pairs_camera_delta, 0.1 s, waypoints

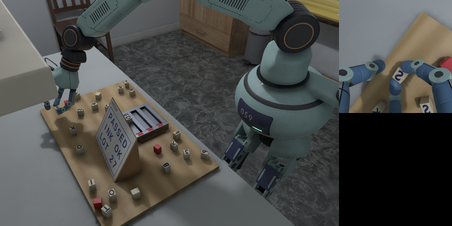R -386 -22 926, -43 82 37, 66 1 75, 25, tips 0 -25 146, 17 8 147, -15 8 147. Base. Camera 1429, 0 -78 -62

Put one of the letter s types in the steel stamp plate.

position x=+118 y=-28 z=+8 rotation rx=+4.9 ry=-29.2 rz=-31.5 grip=-15 thumb thumb_x=+0 thumb_y=+0 thumb_z=+0 index index_x=-6 index_y=-1 index_z=-2 middle middle_x=+7 middle_y=-1 middle_z=-3 | base forward=+0 left=+0 turn_left=+0.0
